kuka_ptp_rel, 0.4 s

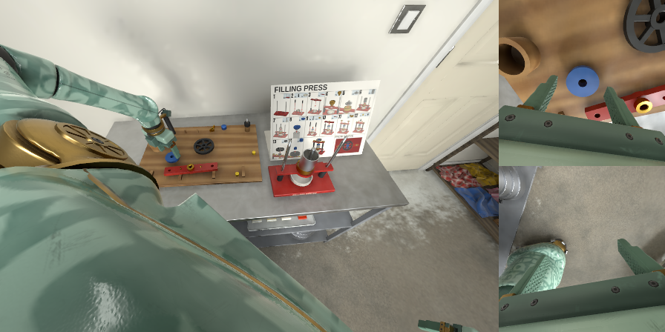R joints 22 67 -49 92 83 -73 42, 351 -449 753, 0 0 -100, 0 -100 0, 110. L joints 31 101 -73 99 107 -49 24, 244 591 859, 0 1 -100, 22 -97 0, 76. Torso joints 364. Base. Head 40 55. Camera 112 46 1391, 44 37 -82, 64 -77 0

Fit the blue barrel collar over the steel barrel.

R: PTP_REL {A1 -0.03, A2 0.03, A3 0.01, A4 0.01, A5 0.00, A6 0.05, A7 -0.03}
L: PTP_REL {A1 -1.35, A2 -3.19, A3 -1.25, A4 -2.17, A5 -3.33, A6 3.40, A7 1.07}
